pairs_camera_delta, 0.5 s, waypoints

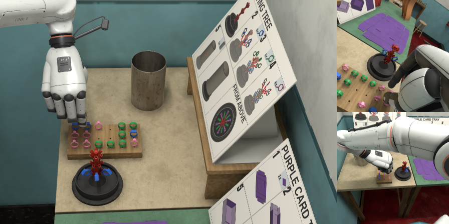R -228 15 1478, 6 76 65, 11 64 -76, 2, tips 21 49 177, 22 83 178, 9 62 106, -14 57 94, -31 55 85. Base. Camera 1157, 6 -72 -69

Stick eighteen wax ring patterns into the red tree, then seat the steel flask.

position x=+4 y=-12 z=+46 rotation rx=-0.8 ry=+0.1 rz=+7.3 grip=-1 index index_x=+0 index_y=+0 index_z=+1 middle middle_x=+0 middle_y=+0 middle_z=+0 ring ring_x=+0 ring_y=+0 ring_z=+0 little little_x=+0 little_y=+0 little_z=+0 | base forward=+0 left=+0 turn_left=+0.0
